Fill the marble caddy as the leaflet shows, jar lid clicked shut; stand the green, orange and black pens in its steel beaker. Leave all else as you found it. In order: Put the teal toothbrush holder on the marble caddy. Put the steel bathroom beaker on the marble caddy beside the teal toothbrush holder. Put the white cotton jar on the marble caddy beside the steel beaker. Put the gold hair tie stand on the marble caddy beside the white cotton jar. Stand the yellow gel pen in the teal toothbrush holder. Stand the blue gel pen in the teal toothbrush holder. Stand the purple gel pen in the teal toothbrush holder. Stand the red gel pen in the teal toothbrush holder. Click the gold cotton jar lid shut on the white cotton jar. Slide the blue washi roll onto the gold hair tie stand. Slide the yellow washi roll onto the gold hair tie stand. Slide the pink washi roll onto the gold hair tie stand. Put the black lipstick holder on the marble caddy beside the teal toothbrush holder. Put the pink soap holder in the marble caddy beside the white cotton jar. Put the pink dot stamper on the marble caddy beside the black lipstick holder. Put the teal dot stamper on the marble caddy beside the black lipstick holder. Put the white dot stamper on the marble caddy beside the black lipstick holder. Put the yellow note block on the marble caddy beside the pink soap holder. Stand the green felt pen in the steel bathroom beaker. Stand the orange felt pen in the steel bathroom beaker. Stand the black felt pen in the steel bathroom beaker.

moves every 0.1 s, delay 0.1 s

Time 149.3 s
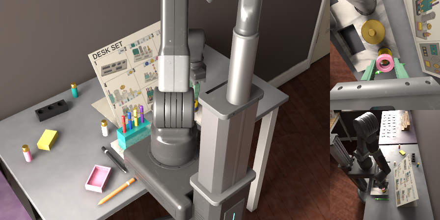C543 R523761556500600500460500592042e506614534

R500518499
R499515500
R499511499
R500507499
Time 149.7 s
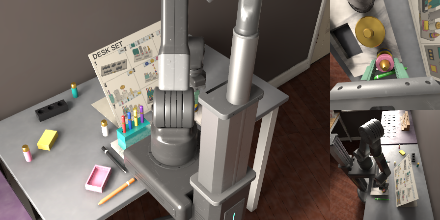C543 R523768556500600500460500592042e506620542

R500504499
hold
hold
R499500499500500500510
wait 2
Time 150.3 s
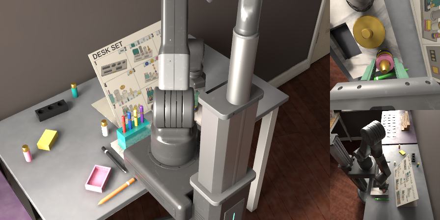C543 R523769556500600500460500592042e506621543

R500500499
hold
hold
R500498499
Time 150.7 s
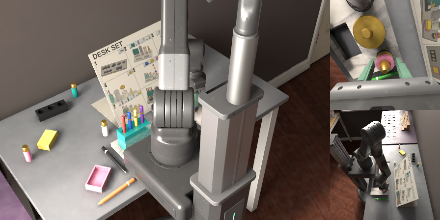C543 R523769556500600500460500592052e506621543

R500492499
R499485499
R499474499
R498464498
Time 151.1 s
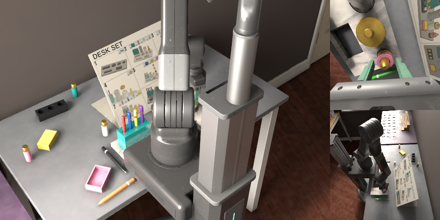C543 R523763556500600500460500592052e506616536

R495455494501499500500
R490451489
R481451481500499500500
R473457472499499500500
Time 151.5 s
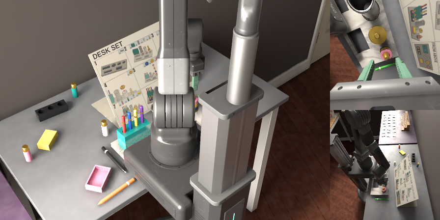C543 R518743552500600501459499591052e503603509

R465469464499498500500
R459481460499498501504
R455492459
R452499461500499501500
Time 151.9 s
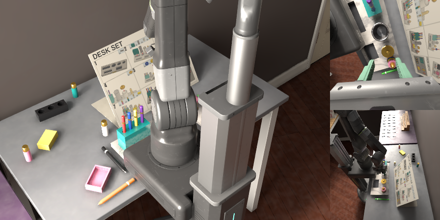C543 R501733536500600501457499590052e502599482

R448502469499498501500
R445502478499498501500
R441502488499498501500
R438502496499498501500
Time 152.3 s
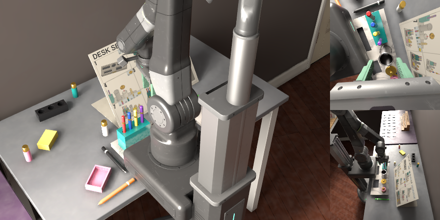C543 R478733526500600501455499589056e502599479

R437503504499498501500
R437503510
R438502515499498501500
R440502518
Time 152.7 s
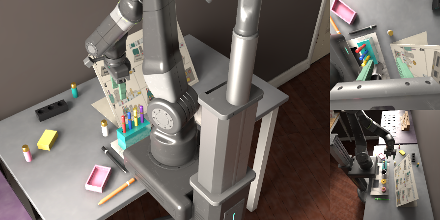C543 R451734530500600500452500588056e487600489

R441502521500498501500
R442503523
R443504525500498501500
R443506525
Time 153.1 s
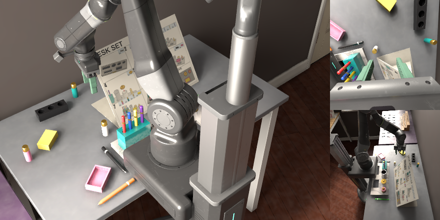C543 R426735540500600500450500587056e469606497

R444509525500498500500
R446513524
R448519524500499501500
R451526522500499501500
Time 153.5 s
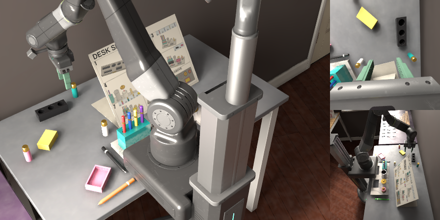C543 R402741551500600500448501586056e450617506

R459534519500498501500
R467540515
R479539509
R489533505
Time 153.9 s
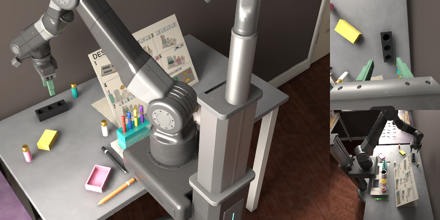C543 R387757557500600499447501585056e435632514

R496524502
R500518501
R501510500
hold
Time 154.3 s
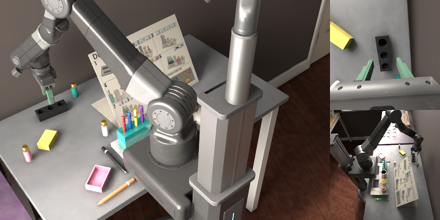C543 R385766558500600500447500585056e430637516

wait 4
R502499500
hold
R502499500
hold
hold
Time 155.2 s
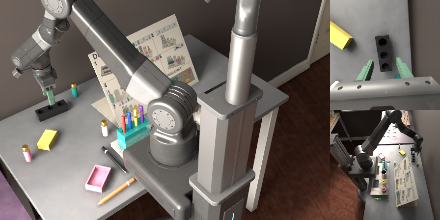C543 R386766558500600500447500585056e431637516

R501507499500499500500
R501515499
R501523499501499500500
R501526498501498500500
R501522498
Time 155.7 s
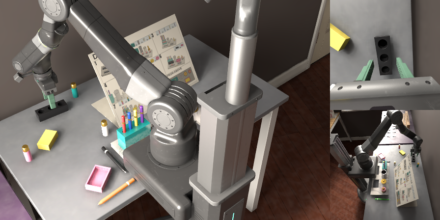C543 R386774558500600500445500584056e426643518

R501514499500500500460
R501507500500500500460
R501504500500500500460
R501501500500500501460
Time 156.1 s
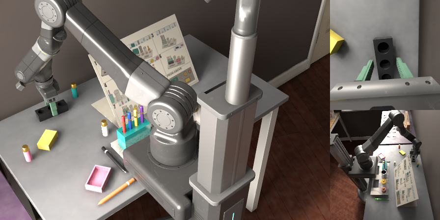C543 R386779557500600500445500583040e424646519

R501501500500500501490
R501501500500500500490
R501501500500500500490
hold
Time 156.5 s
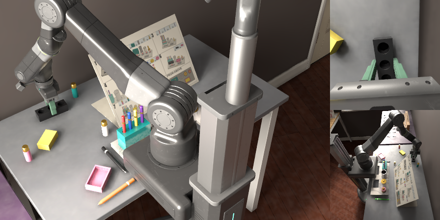C543 R386779557500600500445500583039e424646519

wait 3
R501494500
R501485500
R502470500
R504457500
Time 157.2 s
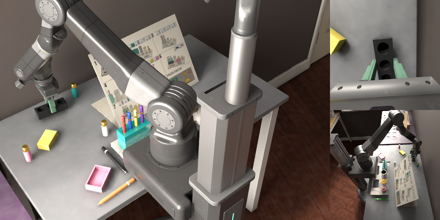C543 R386773558500600500445500583039e427641518

R506447500
R508441501500499500500
R511439502
R515439502
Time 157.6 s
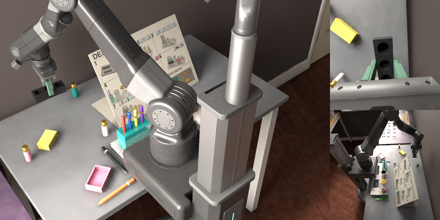C543 R389749558500600501444499583039e439627512

R521440503500499500500
R526442504
R532446506
R537450507499499500500
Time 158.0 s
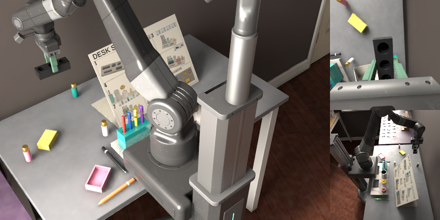C543 R399724560500600501443499582039e456614507

R543455507
R548461508500499499500
R553467509
R556473510500499499500
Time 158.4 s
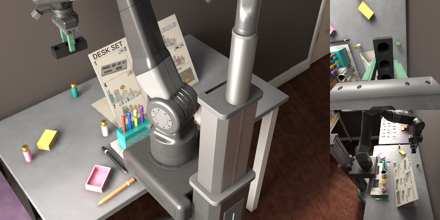C543 R420707563500600500442500581039e474605501

R559479511
R561485511500499500500
R562490510500499500500
R562494510500499499500
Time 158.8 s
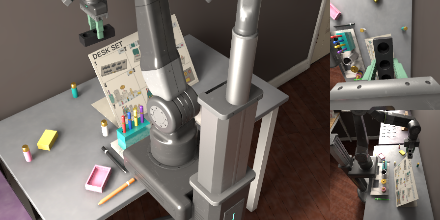C543 R445700568499600500441499580039e488601496

R562498511500499499500
R562502511
R561508511500499499500
R558516511
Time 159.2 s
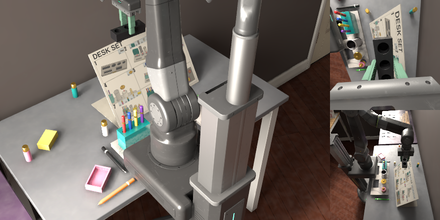C543 R472701573499600500439500580039e495600494

R551527510501499499500
R542535507
R527536505
R515533503
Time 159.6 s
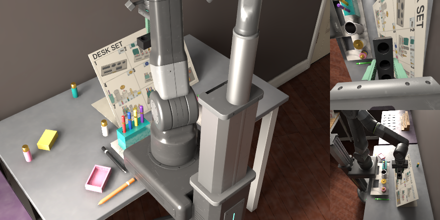C543 R490714576500600500439500579039e497601501

R507526501
R503518500
R501508500
R500502499
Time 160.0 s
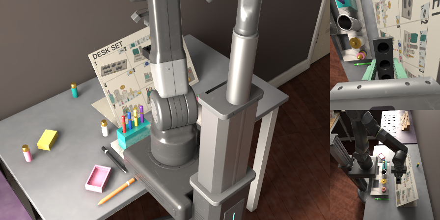C543 R492722577500600500439500579039e495603507

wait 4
R499500499
hold
hold
hold
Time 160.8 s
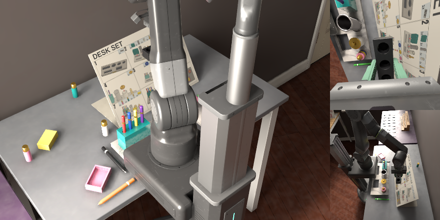C543 R492723576500600500439500579039e495603507

B498502500
B492507500
B483514500
B474522500
B467529500
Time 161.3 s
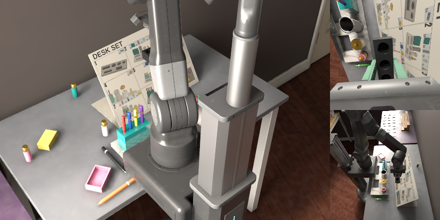C543 R491723570500600500439500579039e495603498

B460534500
R499499499 B455538500
B452541500
B451543500
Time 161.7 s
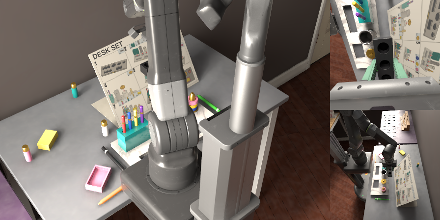C543 R490722546500600500439500579039e494603473

B451543500
B453541500
B456538500
B461534500
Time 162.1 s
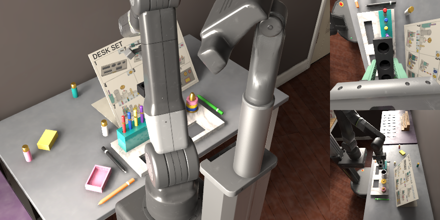C543 R489722518500600500439500579039e493603446

B467528500
B474522501
B483515501
B492507500
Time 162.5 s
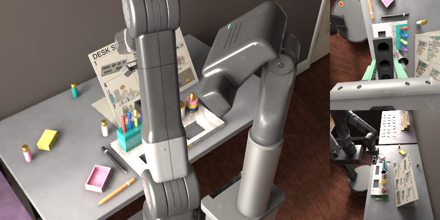C543 R488722500500600501439500579039e492603430

hold
hold
hold
hold
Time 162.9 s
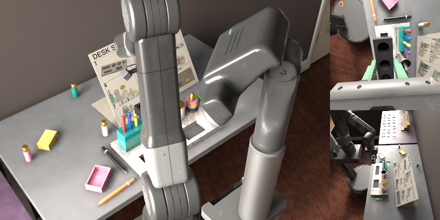C543 R488723500500600500439500579039e492603430

R500505499
R500514499
R500529500
R500541500
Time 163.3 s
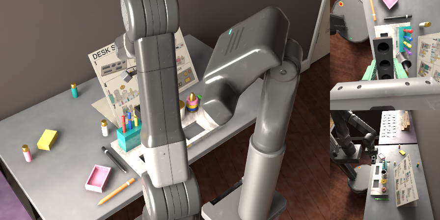C543 R488727500500600500439500579039e490605435

R500551499
R500556499
R501558499
R501555500
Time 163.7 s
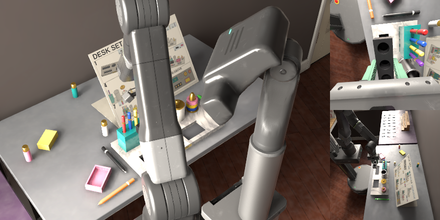C543 R488750500500600500439500579039e485614455

R500546499
R500536499
R500524499
R500514499
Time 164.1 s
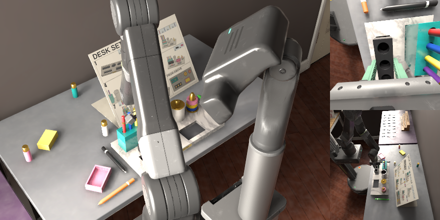C543 R488770500500600500439500579039e480625469

R500506499
hold
hold
hold
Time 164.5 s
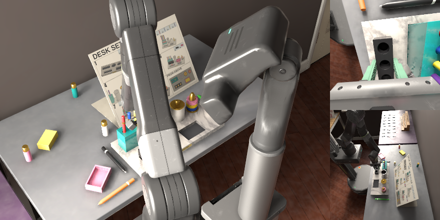C543 R488773500500600500439500579039e480626470

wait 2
R501499499500499500500
R501500499
R501502499500499501500
R500504499
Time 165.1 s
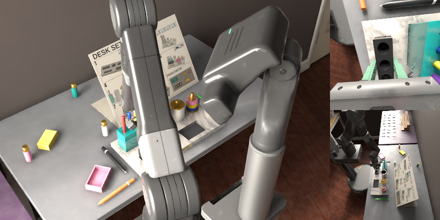C543 R489773500500600500438500578039e480627471

R500505499
R500505499
R500504499
R500504499
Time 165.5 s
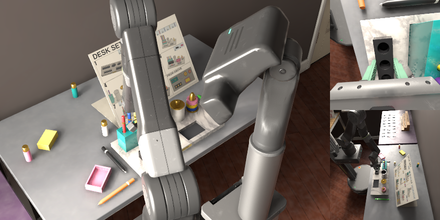C543 R489776500499600500437500578039e480629473

R500505499500500500510
hold
hold
hold
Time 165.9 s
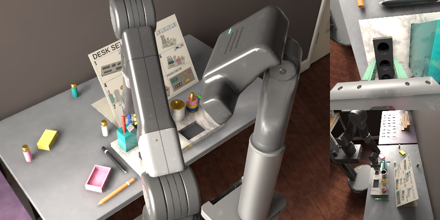C543 R488777500500600500437500578049e479630474

hold
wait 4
R500493499
R500484498
R498473497500497500500
